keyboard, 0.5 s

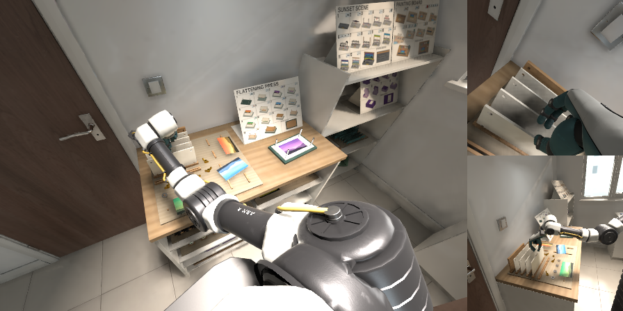R -285 547 566, 0 100 0, -42 0 91, 16, tips 15 31 125, 23 62 125, 6 62 125, -10 40 67, -21 39 60. Base. Head -40 46. Camera 707, 0 73 69, 100 0 0

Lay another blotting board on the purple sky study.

> d3 f8 s3 x1
